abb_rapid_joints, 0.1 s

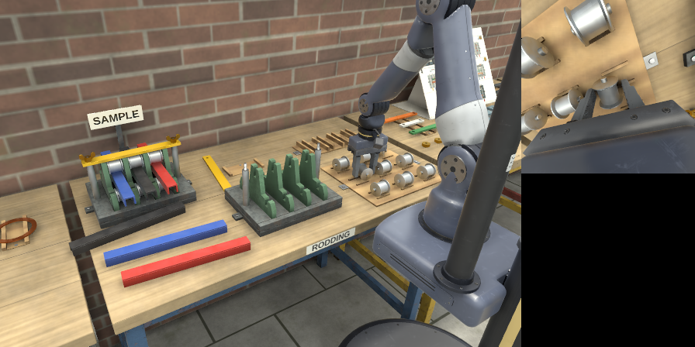R joints 4 32 113 0 36 6, 396 -22 24, 0 0 -100, 17 99 0, 50. Torso joints 484. Base. Camera -373 806 633, 75 -44 -50, -51 -86 0
MoveAbsJ [3.9,31.7,112.7,0.5,35.7,5.5], vmax, fine, tool0;
g_MoveTo 50.0;
Set_torso [484.2];
Set_base [0.0,0.0,0.0];

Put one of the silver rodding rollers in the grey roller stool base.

MoveAbsJ [3.8,31.8,112.6,0.4,35.8,5.1], vmax, fine, tool0;
g_MoveTo 10.0;
Set_base [0.0,0.2,0.0];
